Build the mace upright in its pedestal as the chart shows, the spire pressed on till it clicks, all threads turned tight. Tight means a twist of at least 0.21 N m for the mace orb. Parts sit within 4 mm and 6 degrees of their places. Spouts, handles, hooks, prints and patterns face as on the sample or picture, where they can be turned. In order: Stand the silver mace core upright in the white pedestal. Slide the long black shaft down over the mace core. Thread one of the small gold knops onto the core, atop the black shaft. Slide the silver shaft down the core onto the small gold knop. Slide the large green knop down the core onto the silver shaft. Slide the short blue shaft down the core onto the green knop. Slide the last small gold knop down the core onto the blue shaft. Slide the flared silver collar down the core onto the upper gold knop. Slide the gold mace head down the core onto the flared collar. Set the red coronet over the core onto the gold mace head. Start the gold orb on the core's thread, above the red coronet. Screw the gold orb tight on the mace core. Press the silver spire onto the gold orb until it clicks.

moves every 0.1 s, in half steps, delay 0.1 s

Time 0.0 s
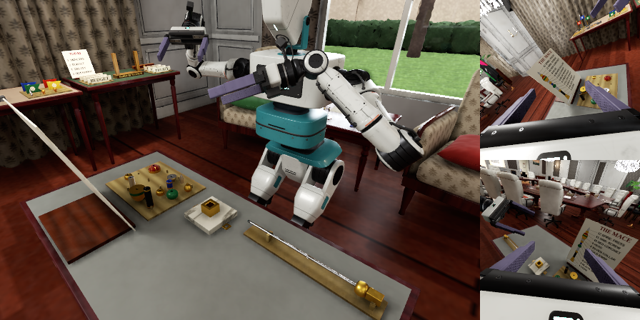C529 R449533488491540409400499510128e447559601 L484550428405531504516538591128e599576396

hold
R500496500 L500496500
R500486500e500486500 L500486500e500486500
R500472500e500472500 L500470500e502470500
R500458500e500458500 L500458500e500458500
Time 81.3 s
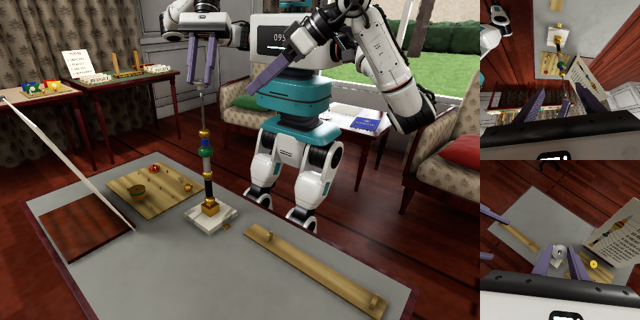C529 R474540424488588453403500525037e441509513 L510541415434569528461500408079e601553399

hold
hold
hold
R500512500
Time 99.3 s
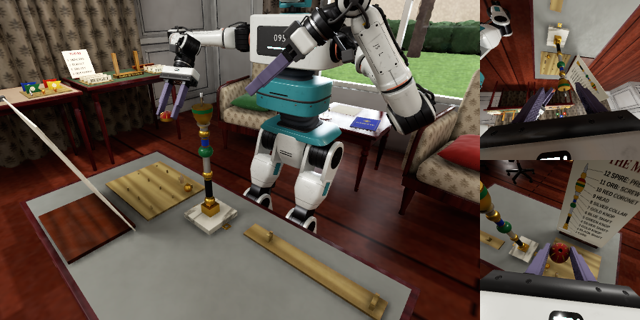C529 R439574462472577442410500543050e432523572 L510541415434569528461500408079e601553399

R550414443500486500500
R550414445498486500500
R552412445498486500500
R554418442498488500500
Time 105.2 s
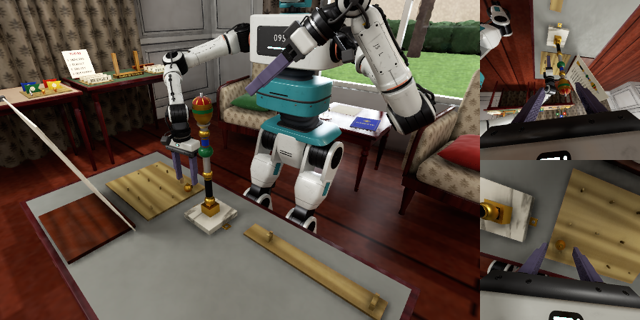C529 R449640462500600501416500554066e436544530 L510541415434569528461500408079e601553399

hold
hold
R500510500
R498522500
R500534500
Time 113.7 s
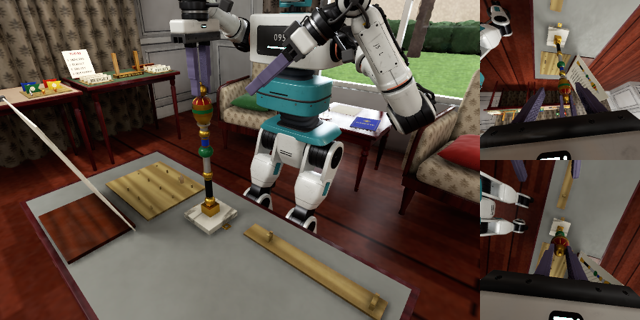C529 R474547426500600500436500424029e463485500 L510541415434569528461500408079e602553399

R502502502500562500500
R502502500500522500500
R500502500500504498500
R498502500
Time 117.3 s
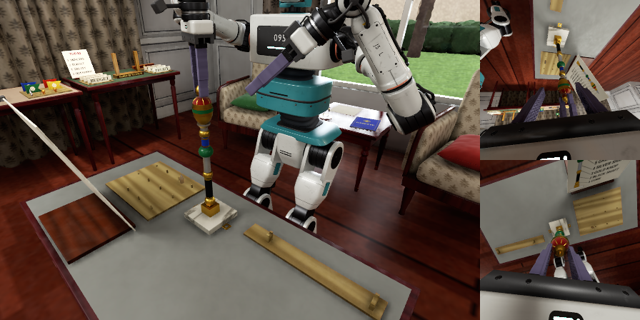C529 R475547426500600500452499588040e458498497 L510541415434569528461500408079e601553399

R498500500500390500500e498504500
R500500500500390500500
R502500500500396500500
R500502500500434500500
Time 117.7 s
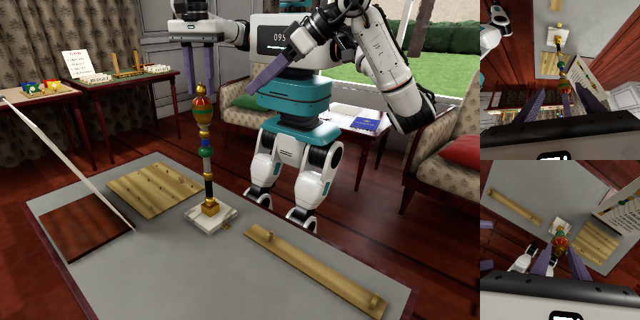C529 R475547426500600500403500524040e458499497 L510541415434569528461500408079e601553399

R498500500500476500500
R500500500
hold
R500500500500500500460
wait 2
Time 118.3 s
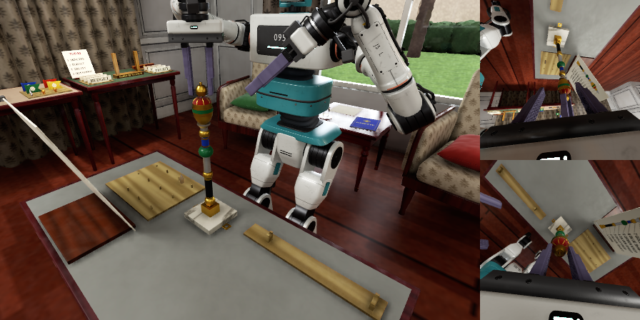C529 R474547426500600500400500504040e458500496 L510541415434569528461500408079e602553399

hold
hold
hold
R500500500500508500500
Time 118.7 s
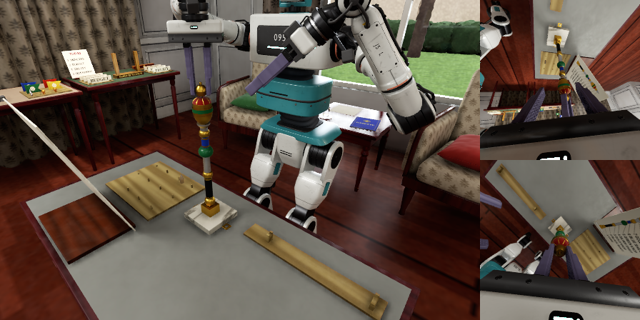C529 R474547426500600500400500504030e458500496 L510541415434569528461500408079e602553399

R500500500500548500500e502490502
R500500500500588500500
R500500500500606500500
R500500500500610500500e500492504
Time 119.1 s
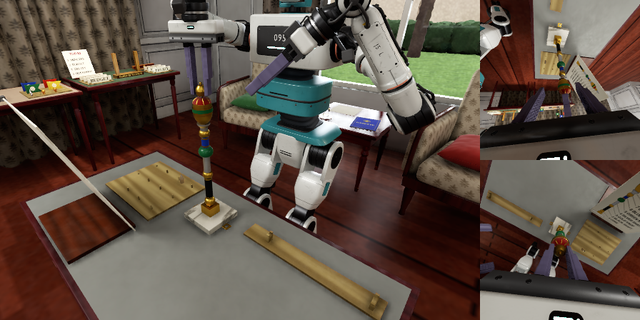C529 R474547426500600500407500537030e458499497 L510541415434569528461500408079e601553399

R500500500500612500500
R500500500500612500500
R500500500502612500500e504490500
R500500500502612500500
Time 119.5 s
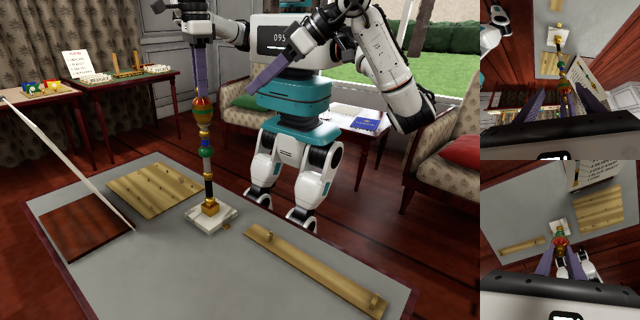C529 R474547426500600500465500594030e458498497 L510541415434569528461500408079e601553399

R500500500500612500500
R500500500500610500500e502490504
R500500500502610500500
R500500500502612500500
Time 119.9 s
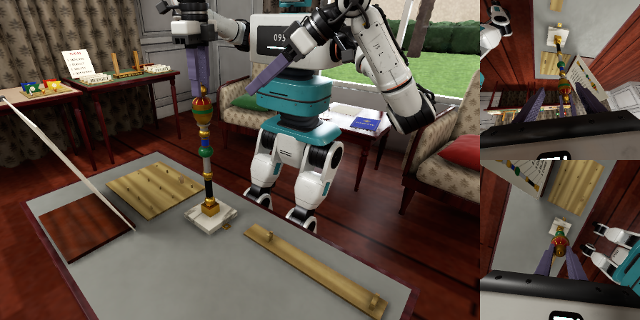C529 R474547426500600500555500584030e458496498 L510541415434569528461500408079e601553399

R500500500502612500500e506486502
R500500500502612500500
R502500500502612500500
R502500500500610500500
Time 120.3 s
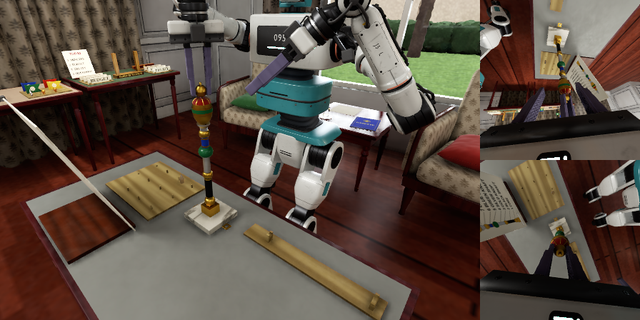C529 R474548426500600500599500515030e459494498 L510541415434569528461500408079e601553399

R500500502500610500500e502488504
R500500502500612500500
R500500500500612500500e506486502
R500500500500612500500
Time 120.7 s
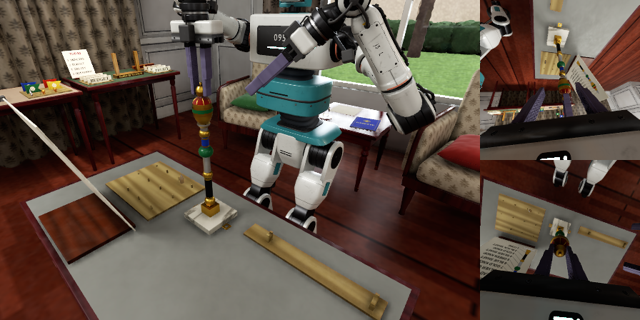C529 R475548426500600500578500437030e460492499 L510541415434569528461500408079e601553399

R500500500500612500500
R500500500500610500500e508484503
R500500500500610500500
R500500500500612500500
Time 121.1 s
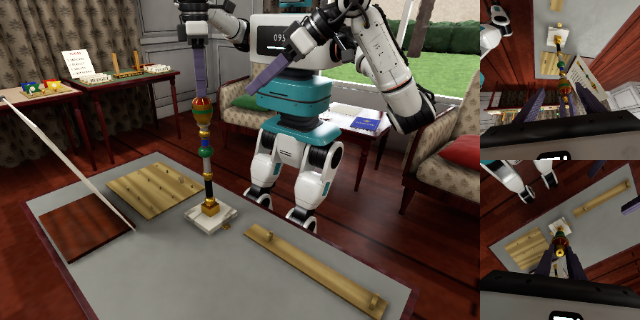C529 R474548426500600500506500400030e461489500 L510541415434569528461500408079e601553399

R500500500500612500500e510484503
R500500500500612500500
R500500500500612500500
R500500500500604500500e510484501
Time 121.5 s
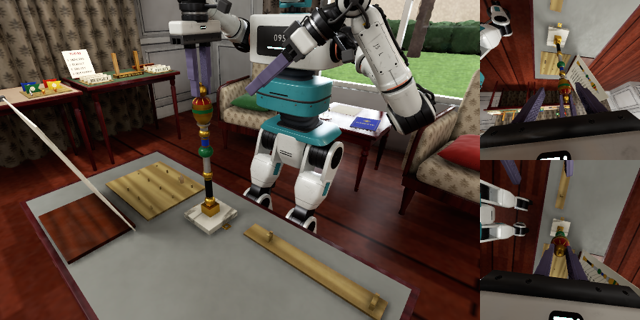C529 R474548426500600500430500429030e463486500 L510541415434569528461500408079e601553399

R500500500500564500500
R500500500500522500500
hold
hold
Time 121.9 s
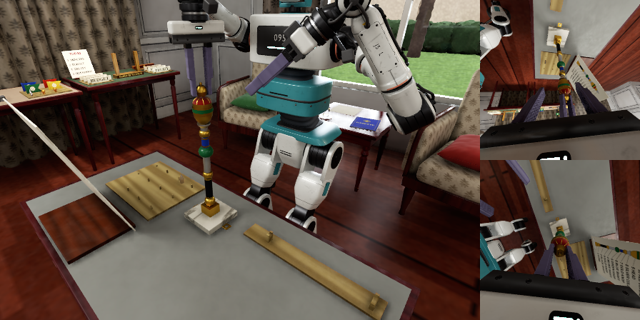C529 R474548426500600500408500461030e464483501 L510541415434569528461500408079e601553399

R500500500500500500510
hold
hold
hold
R500500500500476500500
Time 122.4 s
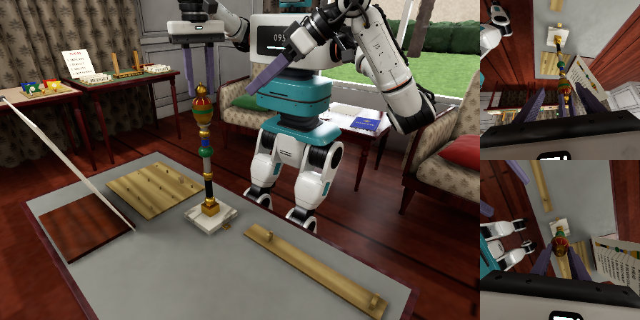C529 R474548426500600500408500461040e464483501 L510541415434569528461500408079e601553399

R500500500500430500500
R500500500500400500500e492514497
R500500500500390500500
R500500500500388500500e492512495
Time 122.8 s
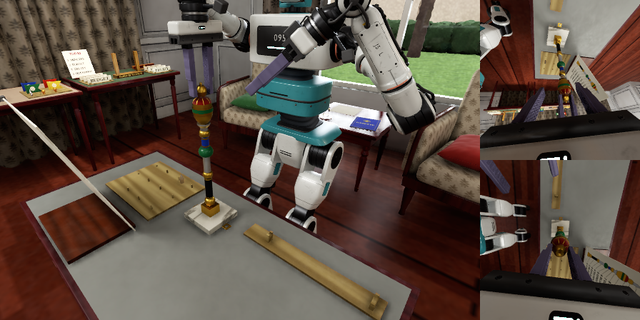C529 R474548426500600500433500426040e463485500 L510541415434569528461500408079e601553399

R500500500500388500500
R500500500500388500500
R500502500500388500500e494514498
R500500500500390500500
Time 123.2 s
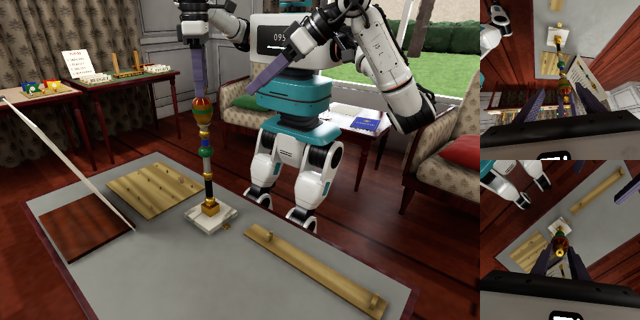C529 R475548426500600500511500401040e461489500 L510541415434569528461500408079e602553399

R500500500500390500500
R500500500500388500500e498508496
R498500500500388500500
R500500500500388500500
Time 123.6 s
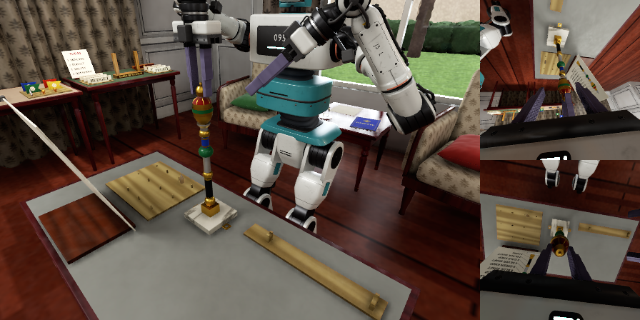C529 R474548426500600500581500441040e460491499 L510541415434569528461500408079e601553399

R500500500500390500500
R500500500500390500500e498508498
R500500500500388500500
R500500500500388500500
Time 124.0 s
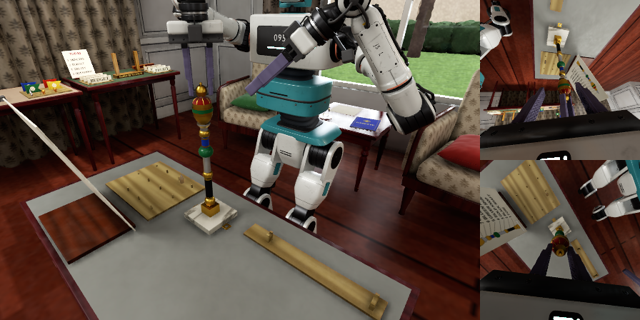C529 R474548426500600500600500510040e459494498 L510541415434569528461500408079e601553399

R500500500500388500500e498508498
R500500500500388500500
R500500500498388500500
R500502500500388500500e498508502
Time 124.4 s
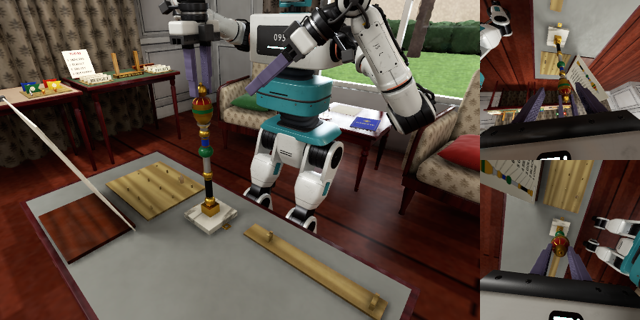C529 R474548426500600500559500581040e458496497 L510541415434569528461500408079e601553399

R500500500500390500500
R502500500500390500500
R500500500498388500500e496506500
R500500500498388500500
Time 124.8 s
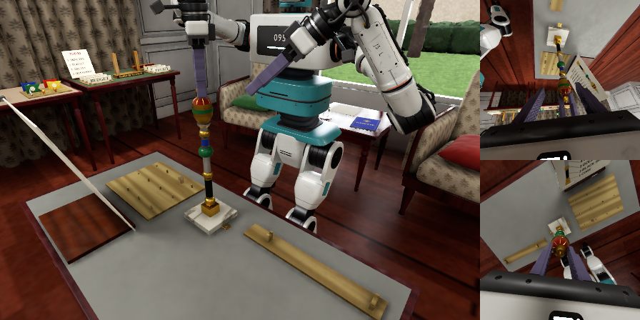C529 R475548426500600500470500595040e458498497 L510541415434569528461500408079e601553399

R500500500500388500500
R500500500500388500500e500504498
R500500500500388500500
R500500500500414500500
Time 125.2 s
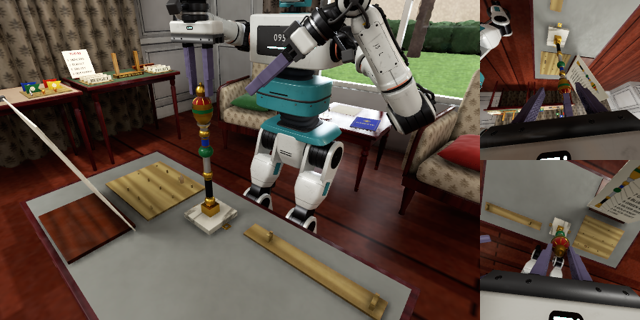C529 R475548426500600500409500541040e458500497 L510541415434569528461500408079e601553399

R500502500500458500500
hold
hold
R500498500500502500460
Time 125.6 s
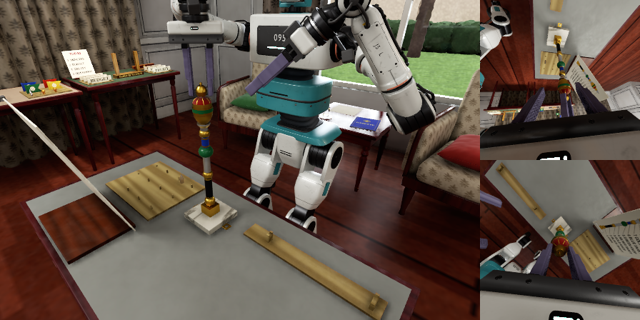C529 R474548426500600500400500503040e458501496 L510541415434569528461500408079e601553399

hold
hold
hold
hold
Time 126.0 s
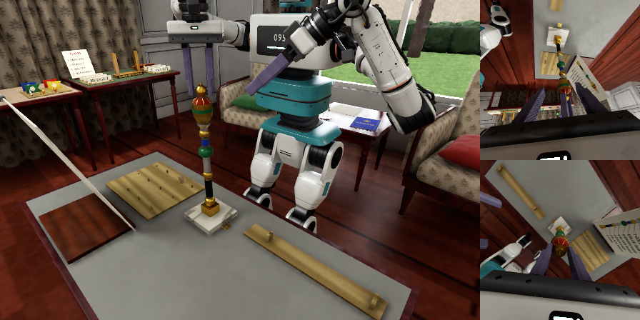C529 R474548426500600500400500504040e458500496 L510541415434569528461500408079e601553399

hold
R500500500500506500500
R500500500500546500500e500494502
R500500500500588500500
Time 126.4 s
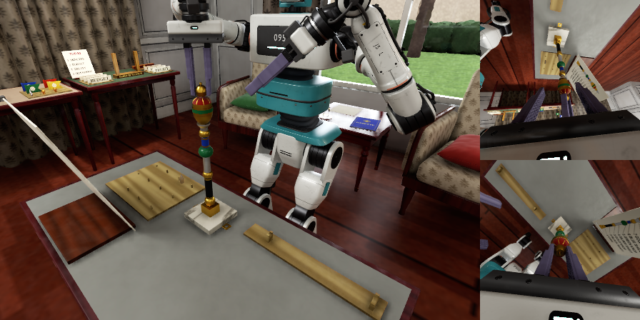C529 R474548426500600500400500505029e458500496 L510541415434569528461500408079e601553399

R500500500500608500500
R500500500500612500500e502490504
R500500500500612500500
R500500500500610500500
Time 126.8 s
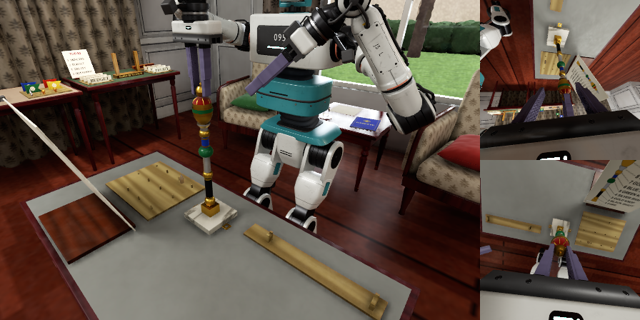C529 R475548426500600500430500571029e458499497 L510541415434569528461500408079e602553399

R500500500500610500500e502490500
R500500500500612500500
R500500500500612500500
R500500500500612500500e502490502
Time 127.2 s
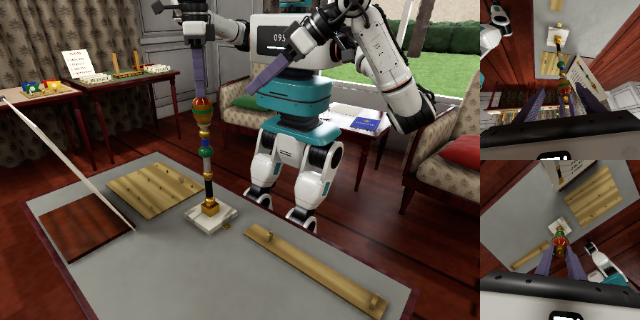C529 R474548426500600500505500600029e458497497 L510541415434569528461500408079e601553399

R500500500500612500500
R500500500502612500500
R500500500502612500500e506488500
R500500500502610500500
